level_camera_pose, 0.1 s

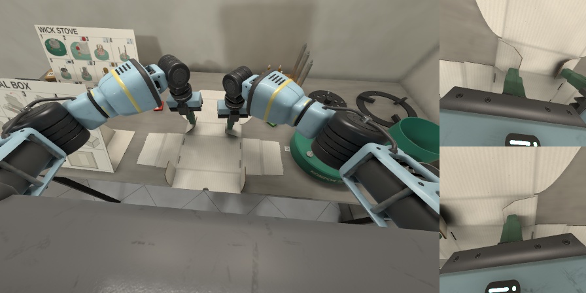R 42 496 412, -6 100 1, 99 6 9, 0. L -109 466 414, 10 99 0, 99 -10 -8, 0. Base. Head 5 58. Camera 534, 0 85 53, 100 0 0
R511624353494600501599506509000 L473616353510599500599490492000 B500500500 E500500

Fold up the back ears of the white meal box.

R509619353494600500597505524000 L467612344506600500599494492000
